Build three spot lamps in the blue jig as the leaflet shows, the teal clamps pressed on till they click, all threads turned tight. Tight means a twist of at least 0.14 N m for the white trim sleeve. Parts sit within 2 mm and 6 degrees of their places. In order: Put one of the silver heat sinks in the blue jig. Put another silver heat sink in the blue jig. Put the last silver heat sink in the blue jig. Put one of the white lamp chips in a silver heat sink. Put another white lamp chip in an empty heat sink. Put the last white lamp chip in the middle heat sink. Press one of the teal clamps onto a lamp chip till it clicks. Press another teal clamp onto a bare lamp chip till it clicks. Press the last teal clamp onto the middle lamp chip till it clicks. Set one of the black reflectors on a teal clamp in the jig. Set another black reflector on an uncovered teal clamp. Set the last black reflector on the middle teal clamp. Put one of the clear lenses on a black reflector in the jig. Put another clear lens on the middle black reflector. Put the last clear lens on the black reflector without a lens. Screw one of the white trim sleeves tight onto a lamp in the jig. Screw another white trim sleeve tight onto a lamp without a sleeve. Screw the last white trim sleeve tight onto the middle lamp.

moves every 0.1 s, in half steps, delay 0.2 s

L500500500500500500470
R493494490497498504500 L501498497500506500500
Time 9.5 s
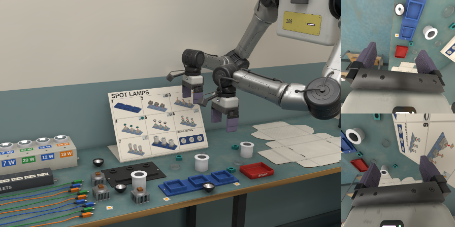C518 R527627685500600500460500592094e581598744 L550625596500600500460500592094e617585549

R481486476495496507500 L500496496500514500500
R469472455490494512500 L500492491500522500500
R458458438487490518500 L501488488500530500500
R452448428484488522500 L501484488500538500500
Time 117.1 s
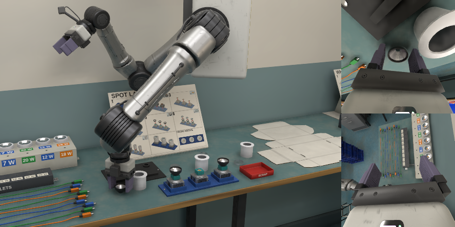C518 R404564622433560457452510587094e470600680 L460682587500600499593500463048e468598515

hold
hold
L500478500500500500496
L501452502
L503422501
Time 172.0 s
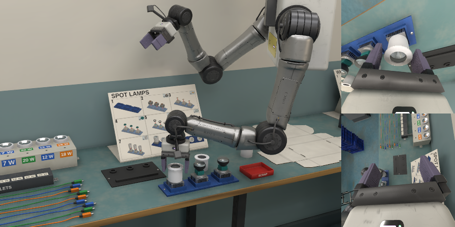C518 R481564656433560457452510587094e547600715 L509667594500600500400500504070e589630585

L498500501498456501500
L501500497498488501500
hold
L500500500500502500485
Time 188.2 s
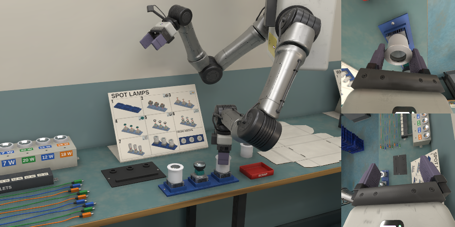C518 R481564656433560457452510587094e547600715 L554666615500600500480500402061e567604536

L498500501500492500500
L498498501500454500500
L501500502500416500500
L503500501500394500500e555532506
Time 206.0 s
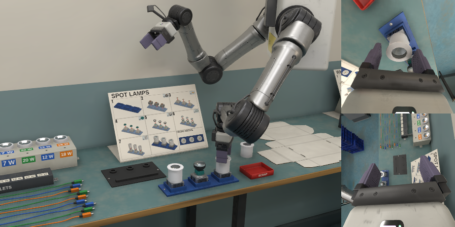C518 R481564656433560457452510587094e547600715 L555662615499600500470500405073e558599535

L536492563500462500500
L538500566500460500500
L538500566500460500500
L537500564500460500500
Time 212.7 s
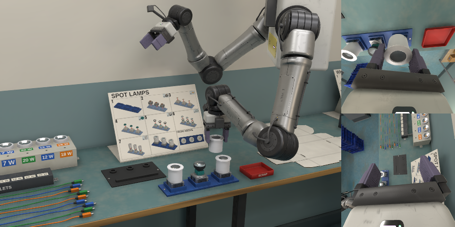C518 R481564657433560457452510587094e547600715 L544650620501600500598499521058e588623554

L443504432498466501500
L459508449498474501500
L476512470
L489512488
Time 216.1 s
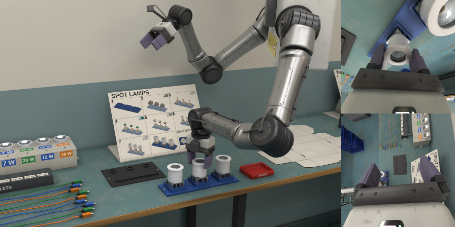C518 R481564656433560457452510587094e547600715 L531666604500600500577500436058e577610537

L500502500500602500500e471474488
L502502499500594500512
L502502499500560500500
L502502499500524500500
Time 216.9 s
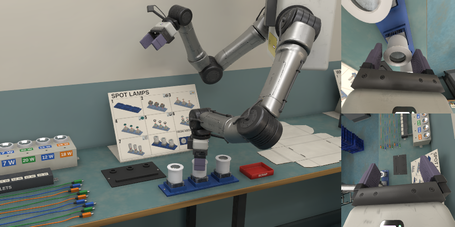C518 R481564656433560457452510587094e547600715 L531666604500600500490500401070e567602533

L503500501500394500500
L500500500500390500500
L498500501500388500500
L500500500500388500500e546538524
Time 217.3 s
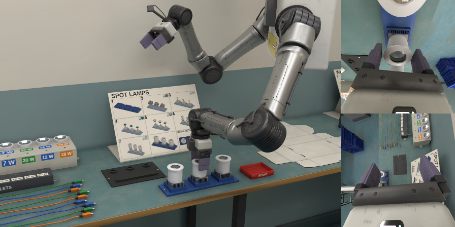C518 R481564657433560457452510587094e547600715 L531666604500600500546500411070e573607535

L500502500500388500500
L500502500500390500500
L500500500498390501500
L500500500498388501500
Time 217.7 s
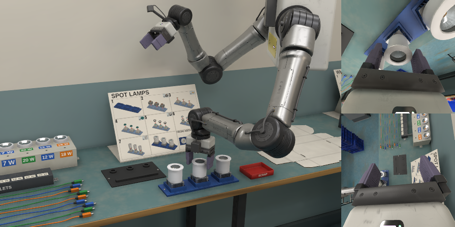C518 R481564657433560457452510587094e547600715 L531666604500600500592500461070e580613539

L501500502500388500500e551538548
L500500500500390500500
L500500500500390500500
L500500500500390500500
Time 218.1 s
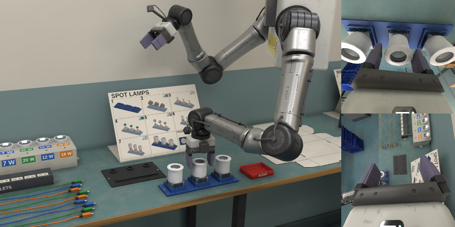C518 R481564656433560457452510587094e547600715 L531666604500600500593500538070e590620547

L500500500500390500500
L500500500498390501500
L500500500497390499500
L501500502500396500500
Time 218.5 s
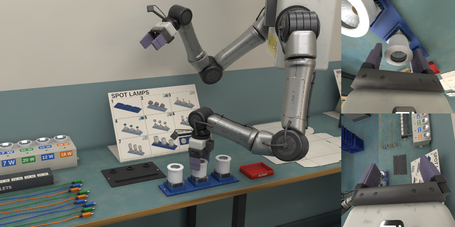C518 R481564656433560457452510587094e547600715 L531666604500600501539499592070e600627559

L500500500500434500500
L500500500500474500500
hold
L497500499500500500484
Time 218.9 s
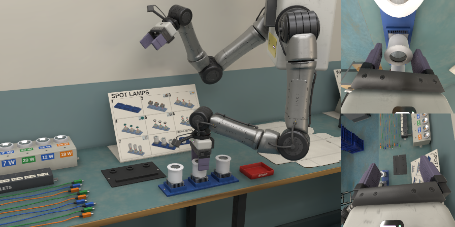C518 R481564657433560457452510587094e547600715 L532666604500600501473500596070e607631574

hold
hold
hold
hold
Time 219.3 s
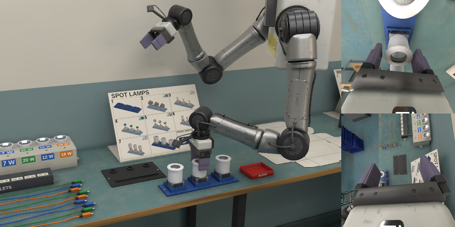C518 R481564657433560457452510587094e547600715 L531666604500600500471500596067e607631574

hold
L500500500500508500500
L500500500500544500495
L500500500500584500500
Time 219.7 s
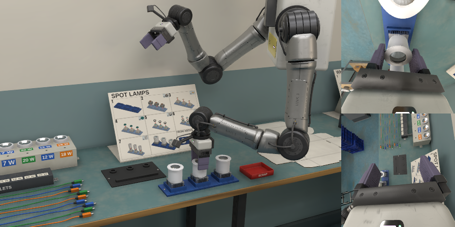C518 R481564657433560457452510587094e547600715 L531666604500600500471500596058e606631574

L500500500501606502500
L500500500501612502500
L500500500500612500500
L500500500500612500500e452470437
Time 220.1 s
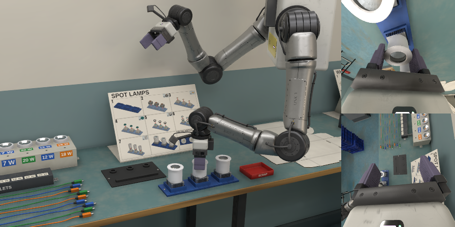C518 R481564656433560457452510587094e547600715 L531666604500600500519500598058e602628564

L500500500500612500500
L500500500498612501500
L500500500498612501500
L500500500500612500500
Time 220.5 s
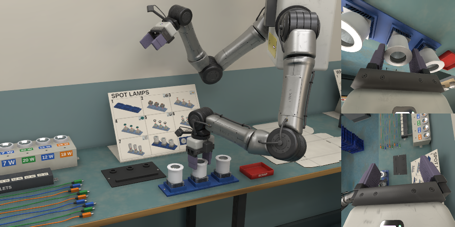C518 R481564657433560457452510587094e547600715 L531666604500600501583500556058e592622550

L499500498500612500500
L499500498500610500500e458466470
L499500498500610500500
L500500500500612500500
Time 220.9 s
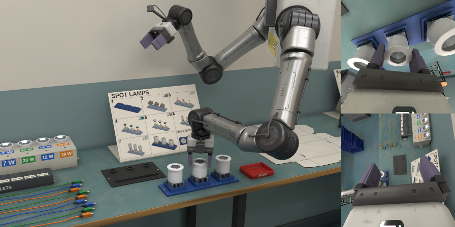C518 R481564657433560457452510587094e547600715 L531666604500600500596500471058e580613539

L500500500500612500500
L499500498500612500500
L499500498500610500500
L499500498500604500512
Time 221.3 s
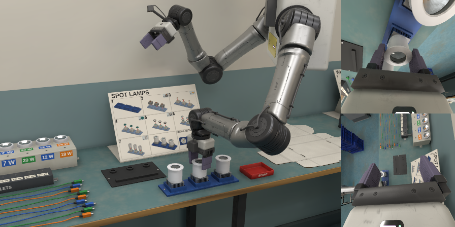C518 R481564656433560457452510587094e547600715 L531666604500600500555500416058e573607535

L499500498500568500500
hold
L500500500498504501500
hold
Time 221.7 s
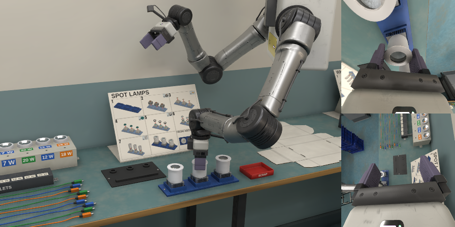C518 R481564657433560457452510587094e547600715 L531666604500600501491501400058e567602532

hold
L498500501500492500500
L500500500500456500500e519516506
L500500500500416500500
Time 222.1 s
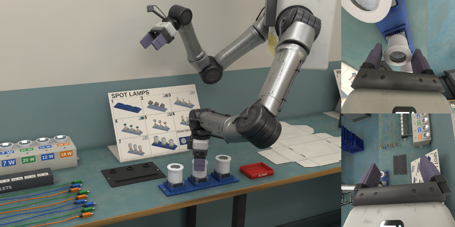C518 R481564657433560457452510587094e547600715 L531666604500600500489500401070e566602533

L503500501500394500500
L499500503500388500500
L500500500500388500500
L500500500500388500500e545536522
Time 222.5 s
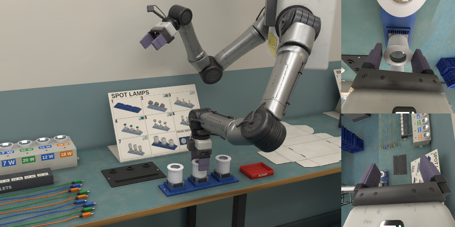C518 R481564657433560457452510587094e547600715 L531666604500600500537500407070e571606534

L500500500500390500500
L500500500500390500500
L500500500500390500500
L500500500500388500500
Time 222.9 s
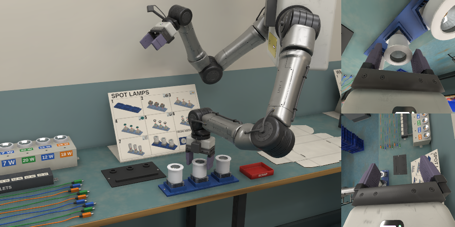C518 R481564657433560457452510587094e547600715 L531666604500600500595500470070e582614540

L501500502498388501500e551540548
L500500500498390501500
L500500500500388500500
L500500500500390500500
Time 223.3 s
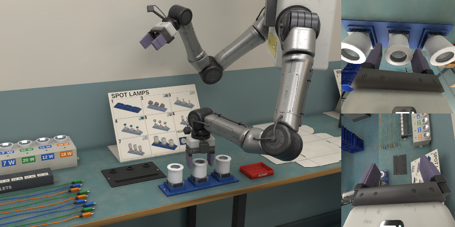C518 R481564656433560457452510587094e547600715 L531666604500600500593500537070e589620546

L500500500500390500500
L501502502500390500500
L500500500500388500500
L500500500499396498500
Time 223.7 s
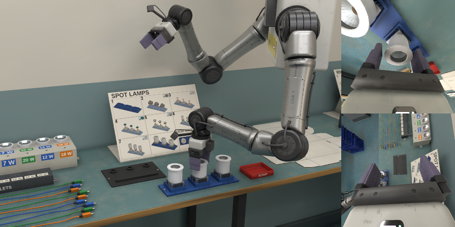C518 R481564657433560457452510587094e547600715 L531666604500600500531500595070e601628563

L500500500500434500500
L500502500498474501500
L499500498498496501500
hold
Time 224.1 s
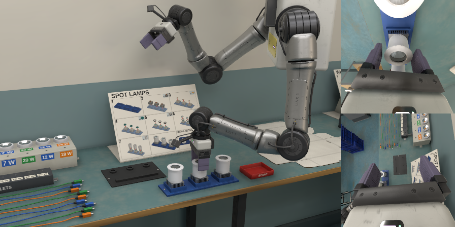C518 R481564657433560457452510587094e547600715 L531666604501600501473499596070e606631573

L499498503500500500485
hold
L500500500
hold
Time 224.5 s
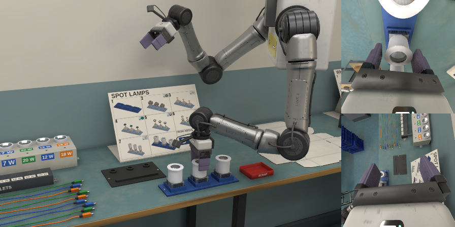C518 R481564657433560457452510587094e547600715 L531666604500600500471500596070e606631574

hold
hold
L500500500500508500494
L500500500500544500500
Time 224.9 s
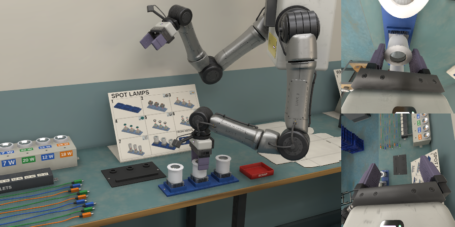C518 R481564657433560457452510587094e547600715 L531666604500600500471500596059e606631574

L500500500500584500500
L499500498500608500500
L500500500500612500500
L500500500500612500500
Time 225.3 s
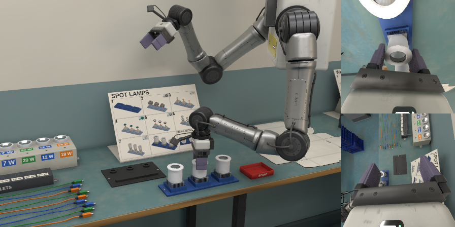C518 R481564656433560457452510587094e547600715 L531666604500600500510500600058e601628563

L500500500500610500500
L500500500500612500500e453468443
L500500500500610500500
L500500500500612500500
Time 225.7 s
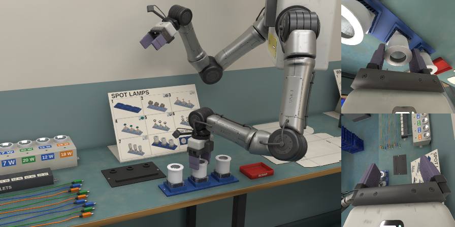C518 R481564656433560457452510587094e547600715 L531666604500600500577500564058e592622549

L499500498500612500500
L499500498500610500500
L499500498500610500500
L499500498500612500500
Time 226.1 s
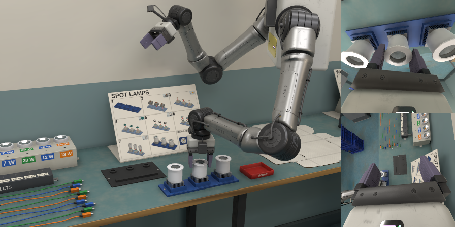C518 R481564656433560457452510587094e547600715 L531666604500600500600500500058e584616542

L499500498500612500500e461468480
L500500500498610501500
L500500500498612501500
L499500498500610500500
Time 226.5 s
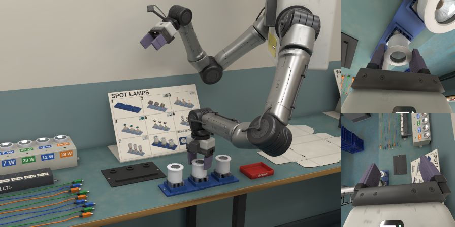C518 R481564657433560457452510587094e547600715 L531667604500600501563500422058e573607535

L499500498500604500512
L499500498500568500500
hold
hold
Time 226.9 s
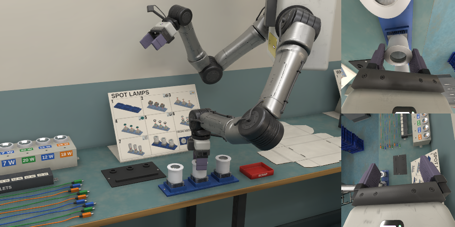C518 R481564657433560457452510587094e547600715 L531667604500600500494500400058e567602532

hold
hold
L501500502500492500500
L500500500500454500500
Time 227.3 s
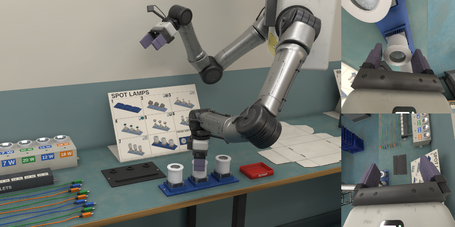C518 R481564657433560457452510587094e547600715 L531667604500600500490500401070e566601532

L500500500500412500500
L501500502500388500500e539536516
L501500502499382498500
L501500502499382498500
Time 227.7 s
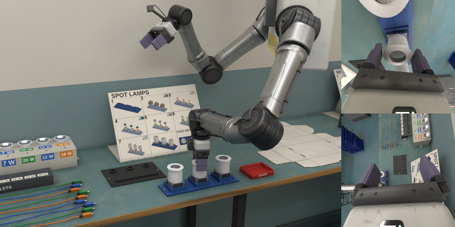C518 R481564656433560457452510587094e547600715 L531667604500600500530500404070e571606534

L497500499498382501500
L500500500498382501500e548538529
L500500500500382500500
L501500502500382500500
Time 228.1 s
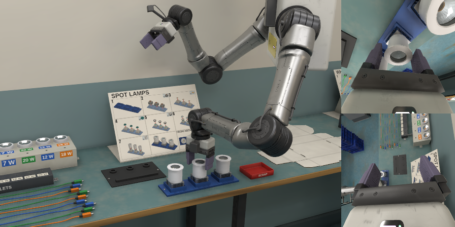C518 R481564656433560457452510587094e547600715 L531667604500600500591500458070e580613539

L500500500498382501500
L500500500500382500500e556540553
L500502500500382500500
L500502500500382500500
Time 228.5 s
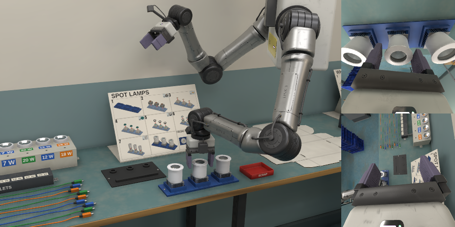C518 R481564656433560457452510587094e547600715 L531666604500600500596500529070e588619545

L500500500498382501500
L500500500498382501500
L501500502500382500500
L501500502500384500500
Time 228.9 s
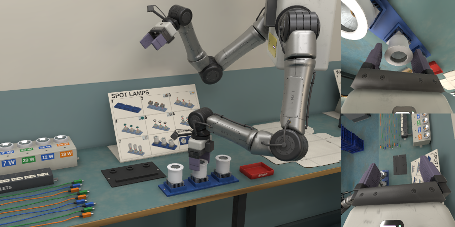C518 R481564656433560457452510587094e547600715 L531667604500600500533500594070e601628562

L500500500500382500500
L500500500500382500500
L498500501498382501500
L498500501497382499500
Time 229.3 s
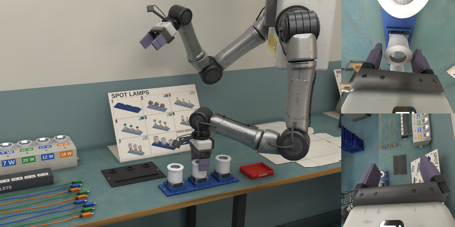C518 R481564656433560457452510587094e547600715 L531667604500600501452500588070e609631581

L498500501500382500500
L500500500500382500500e511490597
L501500502498392501500e506490564
L500498500498430501500
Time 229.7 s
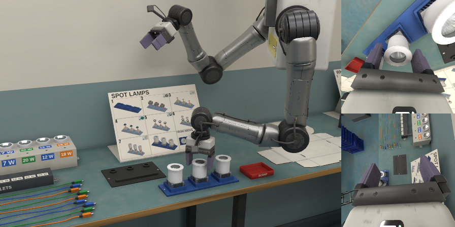C518 R481564657433560457452510587094e547600715 L531667604500600500406500533070e612631598

hold
L499500498500496500500
L500500500500500500485
L498500501
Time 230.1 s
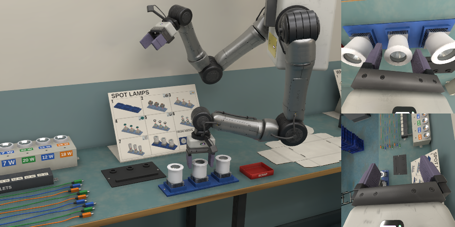C518 R481564656433560457452510587094e547600715 L531667604500600500402500482070e613630607

hold
hold
hold
hold
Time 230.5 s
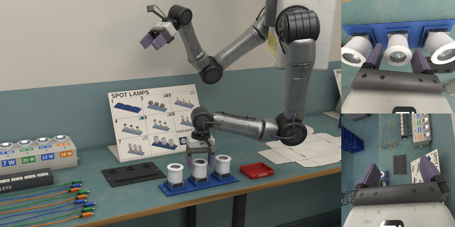C518 R481564657433560457452510587094e547600715 L531667604500600500402500482060e612630607

L500500500500508500494
L500500500500542500500
L500500500500580500500e494512422
L499500498500604500500
